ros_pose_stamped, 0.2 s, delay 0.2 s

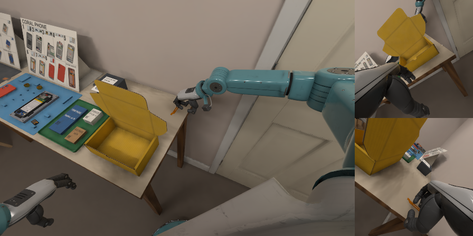R 527 -235 74, 2 1 -100, 79 61 2, 10, tips 17 28 106, 18 63 108, 6 43 74. L 331 239 99, 0 0 -100, -82 57 0, 75, tips 15 -2 124, 21 -92 126, 4 -91 125. Base. Head -23 52. Camera 127 -29 587, 57 -24 -78, -39 -92 0
right_pose: {position: {x: 0.5271, y: -0.2354, z: 0.0735}, orientation: {x: 0.440, y: 0.898, z: 0.007, w: 0.005}}
right_gripper: {position: 0.0101}
right_thumb: {thumb_x: 0.0172, thumb_y: 0.0281, thumb_z: 0.1064}
right_index: {index_x: 0.0181, index_y: 0.0632, index_z: 0.1080}
right_middle: {middle_x: 0.0061, middle_y: 0.0432, middle_z: 0.0738}
left_pose: {position: {x: 0.3314, y: 0.2390, z: 0.0995}, orientation: {x: -0.461, y: 0.887, z: 0.000, w: 0.003}}
left_gripper: {position: 0.0746}
left_thumb: {thumb_x: 0.0151, thumb_y: -0.0017, thumb_z: 0.1243}
left_index: {index_x: 0.0213, index_y: -0.0916, index_z: 0.1256}
left_middle: {middle_x: 0.0039, middle_y: -0.0910, middle_z: 0.1248}
base: {forward: 0.0000, left: 0.0000, turn_left: 0.000}
head: {pan: -0.400, tilt: 0.900}

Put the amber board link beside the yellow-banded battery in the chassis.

right_pose: {position: {x: 0.6089, y: -0.2346, z: 0.0468}, orientation: {x: 0.429, y: 0.903, z: 0.013, w: 0.009}}
right_gripper: {position: 0.0075}
right_thumb: {thumb_x: 0.0172, thumb_y: 0.0304, thumb_z: 0.1059}
right_index: {index_x: 0.0171, index_y: 0.0632, index_z: 0.1080}
right_middle: {middle_x: 0.0061, middle_y: 0.0432, middle_z: 0.0748}
left_pose: {position: {x: 0.3314, y: 0.2390, z: 0.0994}, orientation: {x: -0.461, y: 0.887, z: 0.000, w: 0.003}}
left_gripper: {position: 0.0748}
left_thumb: {thumb_x: 0.0152, thumb_y: -0.0016, thumb_z: 0.1244}
left_index: {index_x: 0.0213, index_y: -0.0914, index_z: 0.1256}
left_middle: {middle_x: 0.0039, middle_y: -0.0912, middle_z: 0.1248}
base: {forward: 0.0000, left: 0.0002, turn_left: 0.000}
